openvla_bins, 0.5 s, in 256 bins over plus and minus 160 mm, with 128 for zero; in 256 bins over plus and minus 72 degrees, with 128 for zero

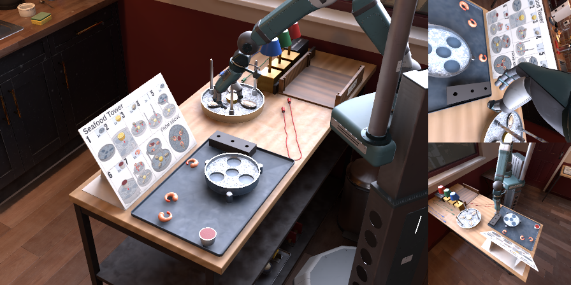R 61 -142 1800, 26 63 73, -95 32 6, 39, tips 15 20 125, 24 74 125, 6 74 125. Base. Camera 2016, -1 -80 -60

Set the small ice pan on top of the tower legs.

123 221 72 135 95 81 104 128 128 128 128 128 128 128 128 128 128 128 128
